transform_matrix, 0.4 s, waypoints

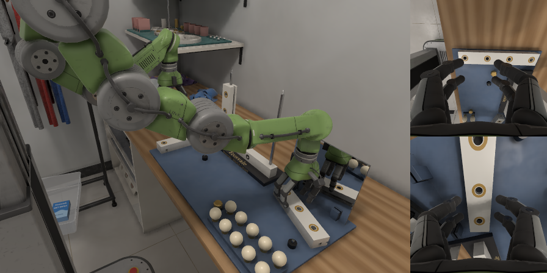R 593 -289 840, 0 0 -100, -96 29 0, 62, tips 18 -39 147, 18 39 147, -18 39 146, -18 -39 146. L 434 261 974, 0 0 -100, 100 0 0, 54, tips 18 35 147, 18 -35 147, -18 -36 147, -18 35 146. Base. Camera 40 -646 1391, 46 74 -50, 86 -52 2
right matrix: -0.288 -0.958 0.002 0.593 -0.958 0.288 -0.001 -0.289 0.001 -0.003 -1.000 0.840; gripper: 0.062; thumb: 0.018 -0.039 0.147; index: 0.018 0.039 0.147; middle: -0.018 0.039 0.146; ring: -0.018 -0.039 0.146
left matrix: -0.004 1.000 0.005 0.434 1.000 0.004 -0.004 0.261 -0.004 0.005 -1.000 0.974; gripper: 0.054; thumb: 0.018 0.035 0.147; index: 0.018 -0.035 0.147; middle: -0.018 -0.036 0.147; ring: -0.018 0.035 0.146
base: 0.000 0.000 0.000

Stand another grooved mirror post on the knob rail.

right matrix: -0.292 -0.956 -0.003 0.591 -0.956 0.292 -0.009 -0.289 0.009 0.001 -1.000 0.814; ring: -0.018 -0.040 0.146
left matrix: -0.004 1.000 0.005 0.434 1.000 0.004 -0.005 0.261 -0.005 0.005 -1.000 0.974; thumb: 0.018 0.036 0.147
